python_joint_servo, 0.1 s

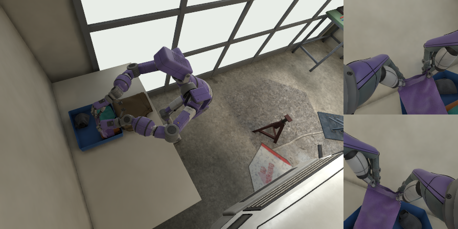R joints 100 22 -61 81 23 -51 62, 737 -7 206, 47 31 -82, 87 1 50, 0, tips 16 40 126, 22 52 126, 4 49 125, -13 47 121. L joints 126 36 -100 86 32 -36 88, 736 79 216, 47 -30 -83, -87 0 -50, 0, tips 14 -40 126, 20 -51 126, 3 -49 126, -13 -47 122. Torso joints 371. Base. Camera 692 698 1469, -32 -37 -87, -89 42 15
right.servo_j([1.742, 0.379, -1.064, 1.421, 0.394, -0.892, 1.088])
right.gripper.move(0.000)
right.move_thumb(0.016, 0.040, 0.126)
right.move_index(0.022, 0.052, 0.126)
right.move_middle(0.004, 0.049, 0.125)
right.move_ring(-0.013, 0.047, 0.121)
left.servo_j([2.197, 0.621, -1.748, 1.494, 0.554, -0.629, 1.535])
left.gripper.move(0.000)
left.move_thumb(0.014, -0.040, 0.126)
left.move_index(0.020, -0.051, 0.126)
left.move_middle(0.003, -0.049, 0.126)
left.move_ring(-0.013, -0.047, 0.122)
torso.move(0.371)
base.move(0.000, 0.000, 0.000)

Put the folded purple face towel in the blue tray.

right.servo_j([1.756, 0.365, -1.096, 1.353, 0.393, -0.835, 1.099])
right.move_thumb(0.018, 0.070, 0.112)
right.move_index(0.019, 0.033, 0.118)
right.move_middle(0.005, 0.042, 0.122)
left.servo_j([2.186, 0.585, -1.768, 1.422, 0.540, -0.585, 1.549])
left.move_thumb(0.018, -0.070, 0.112)
left.move_index(0.020, -0.033, 0.118)
left.move_middle(0.005, -0.040, 0.121)
left.move_ring(-0.013, -0.048, 0.121)
torso.move(0.368)
